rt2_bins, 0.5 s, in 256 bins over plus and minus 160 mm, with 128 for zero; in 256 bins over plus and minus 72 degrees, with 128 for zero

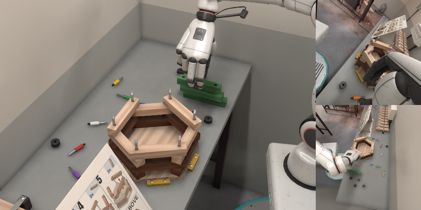R 438 -201 168, -1 -9 -100, 27 96 -9, 45, tips 22 33 176, 33 99 178, 9 99 178, -14 57 93, -30 54 83. Base. Camera 424 879 969, 11 -75 -65, -99 -15 0

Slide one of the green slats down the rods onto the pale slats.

0 113 67 92 128 128 129 170 128 128 128 128 128 128 128 128 128 128 128 128 128 128 129 128 128 128
